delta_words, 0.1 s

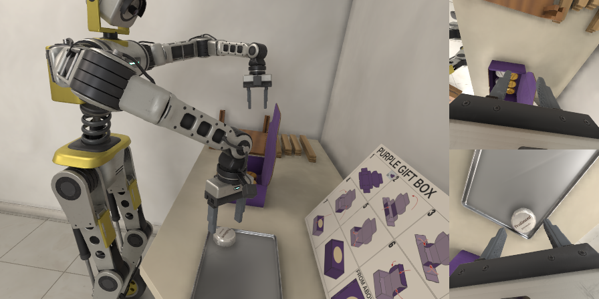R 42 411 584, 0 100 0, -78 0 -63, 74. L 153 221 1111, 12 98 -19, 98 -14 -11, 51. Base. Camera 1311, 3 35 93, 100 -10 0

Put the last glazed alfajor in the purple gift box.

R down 1 tipaway 0 L right 0 tipaway 0 B500500500
